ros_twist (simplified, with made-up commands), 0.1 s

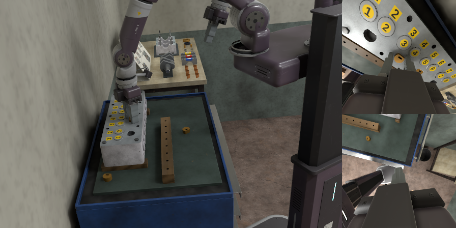R 343 159 272, 2 40 -92, 100 -4 0, 0. L 200 574 124, 0 0 -100, 100 6 0, 33. Base. Camera -853 950 736, 78 -39 -48, -48 -87 -8

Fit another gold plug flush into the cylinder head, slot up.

right_twist: {linear: {x: 0.000, y: 0.000, z: 0.000}, angular: {x: 0.00, y: 0.00, z: 0.00}}
right_gripper: {position: 0.000}
left_twist: {linear: {x: -0.001, y: 0.005, z: 0.003}, angular: {x: 0.00, y: 0.00, z: 0.00}}
left_gripper: {position: 0.041}
cmd_vel: {linear: {x: 0.000, y: 0.000}, angular: {z: 0.00}}
